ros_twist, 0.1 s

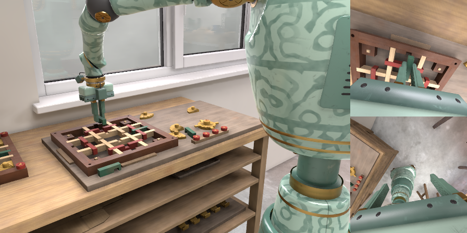R 346 -166 304, 0 0 -100, 0 -100 0, 110. L 319 647 78, 0 -1 -100, 67 -74 1, 13. Base. Camera -698 349 438, 94 2 -33, 2 -100 -1

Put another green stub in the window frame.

right_twist: {linear: {x: 0.000, y: 0.000, z: 0.000}, angular: {x: 0.00, y: 0.00, z: 0.00}}
right_gripper: {position: 0.110}
left_twist: {linear: {x: -0.004, y: 0.012, z: -0.023}, angular: {x: -0.01, y: 0.03, z: -0.07}}
left_gripper: {position: 0.000}
cmd_vel: {linear: {x: 0.000, y: 0.000}, angular: {z: 0.00}}
